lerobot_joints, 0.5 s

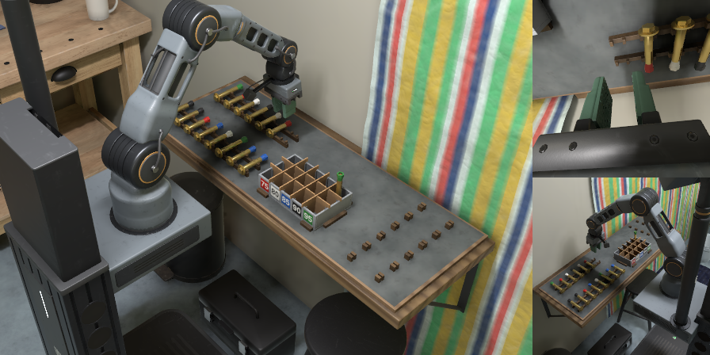R joints -6 30 99 -2 44 7, 554 44 136, 12 -1 -99, 1 100 -1, 27. Torso joints 541. Base. Camera -535 -1077 1216, 51 56 -65, 74 -67 1
{"j1.pos": -5.5, "j2.pos": 30.2, "j3.pos": 98.8, "j4.pos": -1.8, "j5.pos": 44.0, "j6.pos": 7.4, "grip.pos": 29, "t1.pos": 540.7, "forward.pos": 0.0, "left.pos": 0.0, "turn_left.pos": 0.0}

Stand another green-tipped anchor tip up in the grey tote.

{"j1.pos": -18.4, "j2.pos": 38.6, "j3.pos": 87.8, "j4.pos": -5.5, "j5.pos": 43.5, "j6.pos": 22.9, "grip.pos": 29, "t1.pos": 540.7, "forward.pos": 0.1, "left.pos": 0.0, "turn_left.pos": 0.0}
